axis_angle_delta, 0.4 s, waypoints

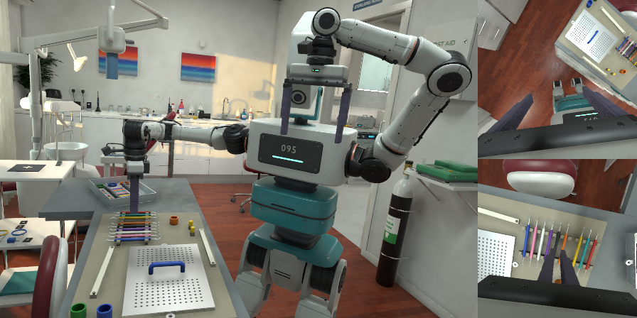R 363 -425 82, 0 0 -100, -65 -76 0, 14. L 287 103 400, 0 0 -100, 0 -100 0, 128. Base. Camera 1075 347 497, -85 -48 -21, -50 86 9

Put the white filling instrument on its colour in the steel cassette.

right position: 3.4 3.9 -2.2; rotation: 0.00 -0.14 -0.99 3.9
left position: -0.1 0.1 0.0; rotation: -0.59 0.81 0.06 0.1
base: 0.0 0.0 0.0
